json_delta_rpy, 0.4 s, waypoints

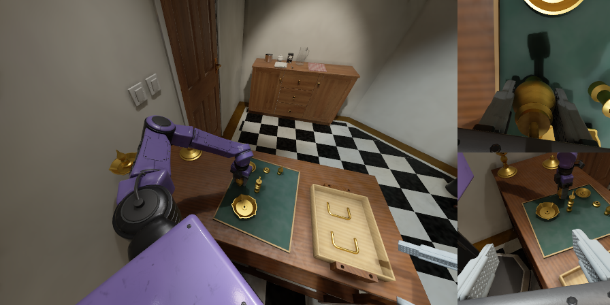R 374 -141 370, -13 83 -55, 97 21 8, 94. L 451 352 50, 0 0 -100, 34 -94 0, 47. Base. Head 48 46. Camera 105 60 735, 46 51 -72, 74 -67 0

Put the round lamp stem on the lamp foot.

{"right": {"position": {"x": -0.9, "y": -0.6, "z": 0.2}}, "left": {"position": {"x": -1.6, "y": 8.7, "z": 44.3}, "rotation": {"roll": 0.0, "pitch": -0.1, "yaw": 5.6}, "grip": 0.39}}
